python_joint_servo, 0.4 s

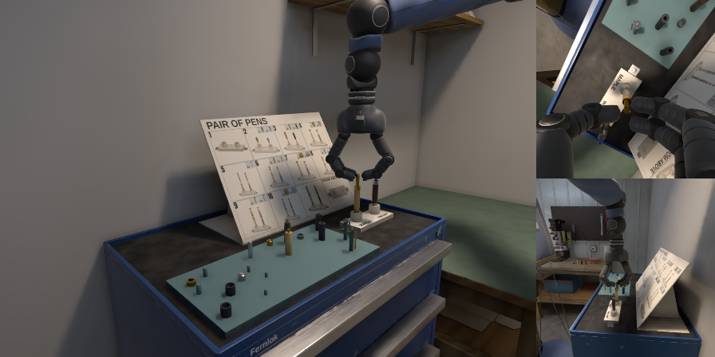R joints 115 55 -122 120 -74 6 133, 642 -352 117, 0 -1 -100, 94 33 0, 13, tips 0 -18 159, 15 17 160, -15 16 160. Torso joints 819. Base. Camera 304 400 312, 62 -75 -23, -77 -63 -2
arm.servo_j([2.003, 0.961, -2.121, 2.102, -1.295, 0.108, 2.320])
arm.gripper.move(0.013)
arm.move_thumb(0.000, -0.018, 0.159)
arm.move_index(0.015, 0.017, 0.160)
arm.move_middle(-0.015, 0.016, 0.160)
torso.move(0.819)
base.move(0.000, 0.000, 0.000)

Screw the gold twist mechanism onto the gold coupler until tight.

arm.servo_j([2.032, 0.943, -2.162, 2.096, -1.263, 0.119, 1.554])
arm.gripper.move(0.012)
arm.move_thumb(0.000, -0.019, 0.159)
arm.move_middle(-0.015, 0.017, 0.160)
